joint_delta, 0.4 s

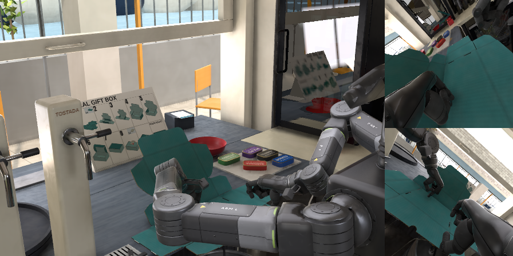R joints 100 30 -115 138 20 -91 113, 412 -61 68, 44 5 -90, 89 9 44, 24, tips 16 20 107, 16 74 108, 6 44 75, -10 40 66, -21 39 59. L joints 83 27 -88 68 110 -51 -39, 579 50 20, 3 -10 -99, -34 94 -10, 0, tips 21 -44 80, 18 -45 124, 6 -43 75, -10 -40 66, -22 -39 60. Torso joints 379. Base. Camera -378 931 729, 70 -64 -31, -68 -73 -2

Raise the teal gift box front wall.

R426469430462333517516501t500499500i500500500m500500500r500500500l500500500 L481496500492494514487500t501500500i500499500m500500500r500500499l500500500 B500500500
